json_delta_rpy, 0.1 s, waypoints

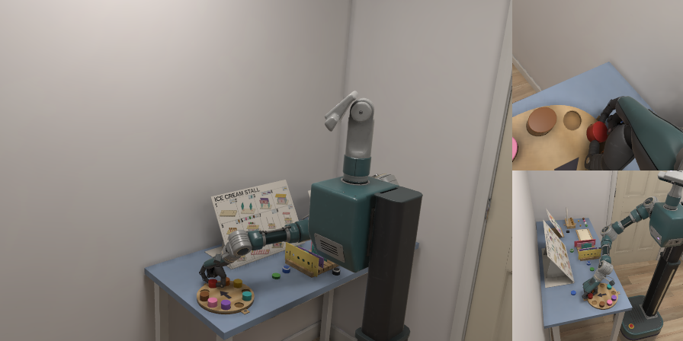R 536 141 13, 0 -1 -100, 96 29 0, 18, tips 17 23 107, 18 69 108, 7 45 63, -10 43 56, -22 42 51. Base. Camera -730 1030 910, 73 -62 -28, -64 -77 4

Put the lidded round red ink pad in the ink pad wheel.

{"arm": {"position": {"x": 14.1, "y": -9.5, "z": 18.8}, "grip": 0.27, "thumb": {"thumb_x": -1.4, "thumb_y": -6.7, "thumb_z": -0.1}, "index": {"index_x": -1.0, "index_y": 6.4, "index_z": -1.0}, "middle": {"middle_x": 0.0, "middle_y": 0.0, "middle_z": 2.0}, "ring": {"ring_x": 0.0, "ring_y": -1.0, "ring_z": 1.0}, "little": {"little_x": 1.2, "little_y": -1.8, "little_z": 1.7}}, "base": {"forward": -0.1, "left": 0.2, "turn_left": 0.0}}
